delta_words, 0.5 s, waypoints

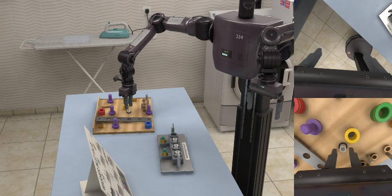R -122 949 1976, 0 100 0, 54 0 84, 31. L 430 664 1317, 0 100 0, -67 0 74, 110. Base. Camera 1861, -1 42 91, 100 2 0

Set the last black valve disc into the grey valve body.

R down 19 B500500500
